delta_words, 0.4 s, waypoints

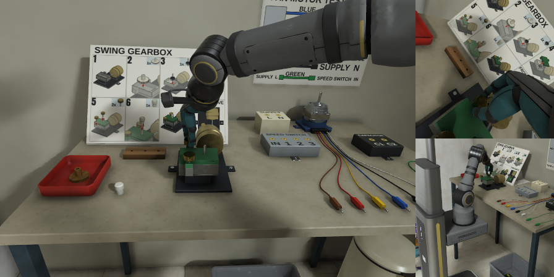R -34 240 498, 0 100 -2, -31 2 95, 10, tips 12 24 104, 13 55 106, 6 37 54. Base. Camera 1179, 2 42 91, 100 -4 0

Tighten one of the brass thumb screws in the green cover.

R right 1 up 1 tipaway 1 cw 59 tipright 1 close 10t503516495i502482494 B500500500
